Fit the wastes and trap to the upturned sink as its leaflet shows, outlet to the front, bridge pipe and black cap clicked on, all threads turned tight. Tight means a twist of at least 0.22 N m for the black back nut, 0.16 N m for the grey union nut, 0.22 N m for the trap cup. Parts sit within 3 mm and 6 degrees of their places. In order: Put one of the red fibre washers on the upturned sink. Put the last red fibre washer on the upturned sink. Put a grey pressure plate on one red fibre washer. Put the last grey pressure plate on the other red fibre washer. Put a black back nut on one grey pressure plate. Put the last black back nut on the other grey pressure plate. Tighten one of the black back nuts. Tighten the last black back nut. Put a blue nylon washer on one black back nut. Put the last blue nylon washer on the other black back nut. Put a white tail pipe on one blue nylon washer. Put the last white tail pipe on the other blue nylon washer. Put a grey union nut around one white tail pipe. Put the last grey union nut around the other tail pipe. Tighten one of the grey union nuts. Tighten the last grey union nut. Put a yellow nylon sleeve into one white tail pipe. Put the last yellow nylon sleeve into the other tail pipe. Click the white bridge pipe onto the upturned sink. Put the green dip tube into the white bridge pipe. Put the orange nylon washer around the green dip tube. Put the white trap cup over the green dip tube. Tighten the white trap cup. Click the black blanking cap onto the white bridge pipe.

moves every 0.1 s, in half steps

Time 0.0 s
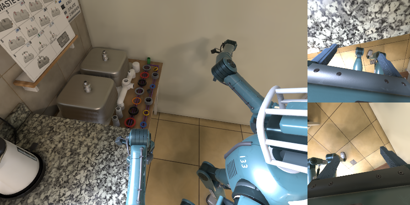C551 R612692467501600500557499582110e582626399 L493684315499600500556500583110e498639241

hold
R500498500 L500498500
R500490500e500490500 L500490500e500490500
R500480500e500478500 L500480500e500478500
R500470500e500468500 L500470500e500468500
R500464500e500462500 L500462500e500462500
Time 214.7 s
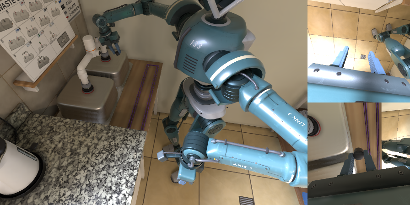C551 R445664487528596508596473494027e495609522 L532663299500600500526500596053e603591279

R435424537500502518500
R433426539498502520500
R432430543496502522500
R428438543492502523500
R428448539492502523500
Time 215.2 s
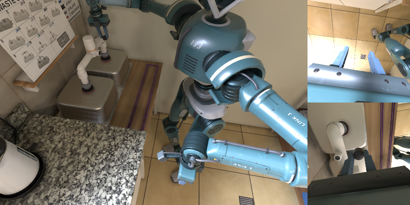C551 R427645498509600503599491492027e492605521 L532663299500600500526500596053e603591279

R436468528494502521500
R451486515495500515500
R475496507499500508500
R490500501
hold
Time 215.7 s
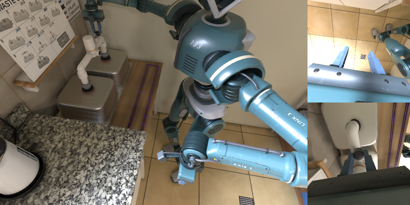C551 R418642501500600500600500492027e489604519 L532663299500600500526500596053e603591279

hold
R487500491
R476502482
R480510484
R489520493
R498526500
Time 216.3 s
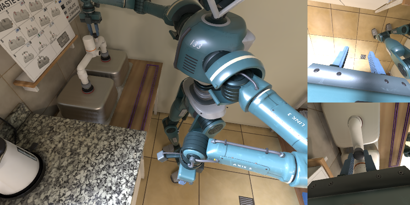C551 R414643498500600500600500492027e486606516 L532663299500600500526500596053e603591279

R500528500
R500526500
R500524500
R500522500e504498504
R502524500
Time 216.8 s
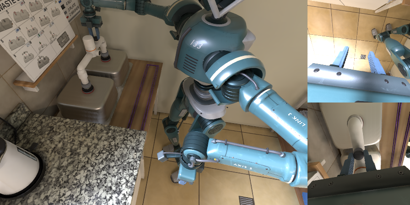C551 R414649498499600501600501492027e487607516 L532663299500600500526500596053e603592279

R502524500
hold
hold
R502518500
R502510500
R502504500
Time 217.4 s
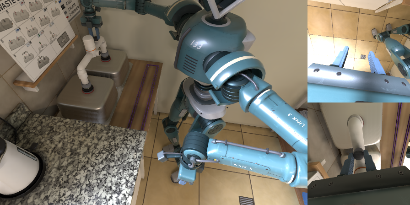C551 R414649498499600501600501492027e487606516 L532663299500600500526500596053e603592279

R502498500498500498500
R502496500
hold
hold
R502496500500500498515
hold
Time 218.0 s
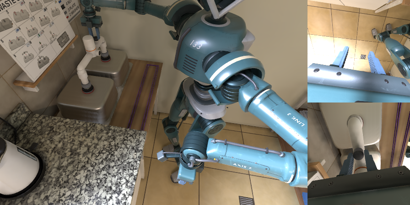C551 R414649498500600500600500492034e487606516 L532663299500600500526500596053e603592279

hold
hold
R500494498
R500478498
R500458500
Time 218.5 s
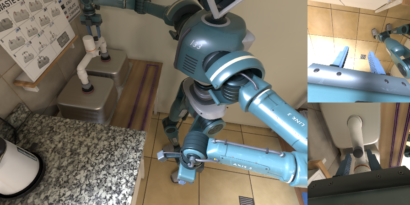C551 R414646498500600500600500492042e486606516 L532663299500600500526500596053e603592279

R500438500
R516430502
R541436510
R562452518
R572472519
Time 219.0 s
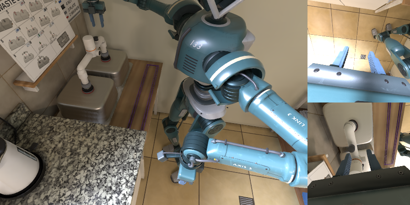C551 R424630501500600500600500492042e490601520 L532663299500600500526500596053e603592279

R564488516
R545494512
R527498505
hold
R502500500
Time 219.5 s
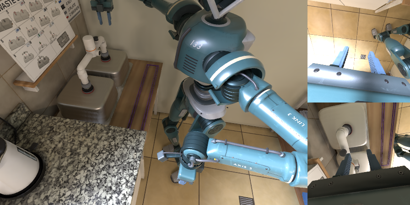C551 R433629503500600500600500492042e500600526 L532663299500600500526500596053e603592279

hold
hold
hold
hold
hold
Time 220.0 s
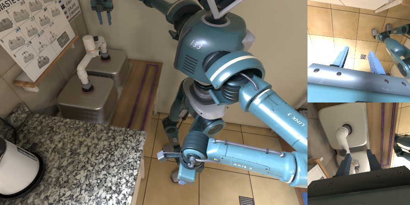C551 R433629503500600500600500492042e500600526 L532663299500600500526500596053e603592279

hold
hold
hold
hold
hold
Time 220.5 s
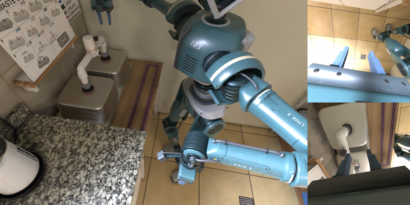C551 R433629503500600500600500492042e500600526 L532663299500600500526500596053e603592279

done
